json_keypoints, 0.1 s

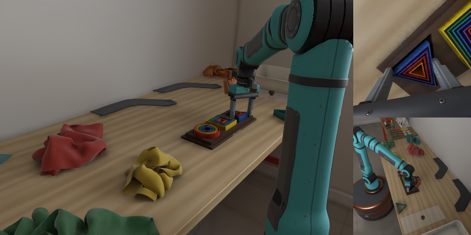R 256 -565 34, 0 1 -100, 76 65 0, 70. Camera 161 527 462, 29 -87 -39, -94 -33 3
{"arm": {"points": [255.7, -565.3, 154.0, 221.6, -594.0, 33.8, 290.0, -535.1, 34.2]}}

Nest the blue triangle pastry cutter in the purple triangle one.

{"arm": {"points": [255.8, -564.0, 152.7, 217.5, -597.7, 32.8, 294.3, -531.6, 32.5]}}
